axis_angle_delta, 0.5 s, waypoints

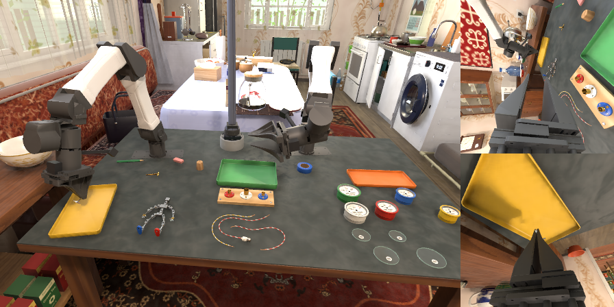R 396 -443 55, 27 -11 -96, 44 90 2, 1. L 323 38 186, -2 -97 -23, -3 23 -97, 30. Camera 1042 -73 527, -88 6 -47, 6 100 1

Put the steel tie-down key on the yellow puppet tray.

right position: -0.1 -0.2 -3.2; rotation: -0.26 0.74 -0.62 0.5; gripper: 0.0
left position: 0.0 0.0 0.0; rotation: -0.25 -0.67 -0.70 0.1
